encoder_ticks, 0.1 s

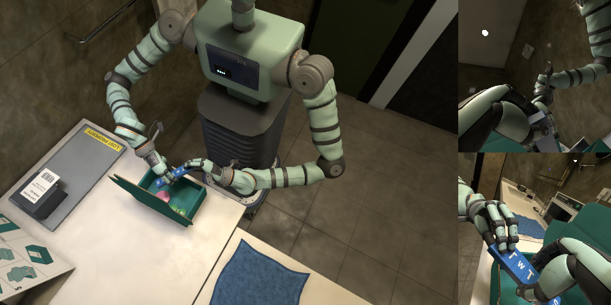R joints 46 43 -41 110 91 -68 30, 443 -35 949, -17 31 -94, 61 78 14, 30, tips 13 16 105, 18 59 106, 3 58 106. L joints 22 40 -48 109 1 28 25, 395 -2 961, 36 -88 -31, -12 29 -95, 10, tips 12 -27 104, 16 -49 105, 3 -49 105. Torso joints 270. Base. Camera 660 331 1757, -41 -26 -87, -50 86 -2
2576,2534,1584,3297,3084,1271,2386,30,13,16,105,18,59,106,3,58,106,2304,2502,1497,3285,2060,2369,2330,10,12,-27,104,16,-49,105,3,-49,105,270,0,0,2048

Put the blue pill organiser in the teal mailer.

2576,2534,1584,3297,3084,1271,2386,13,14,31,102,18,49,103,3,55,104,2304,2502,1498,3285,2060,2370,2330,0,14,-48,96,17,-33,98,4,-44,102,270,0,0,2048
